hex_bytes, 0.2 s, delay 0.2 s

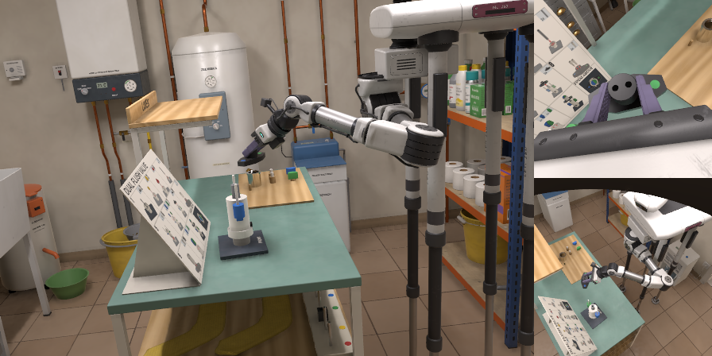R -81 339 1490, -66 60 45, 57 2 82, 38. Base. Camera 572, -3 28 96, 100 10 0

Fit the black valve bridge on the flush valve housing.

7FB5C86CF96780B703BDC800800800
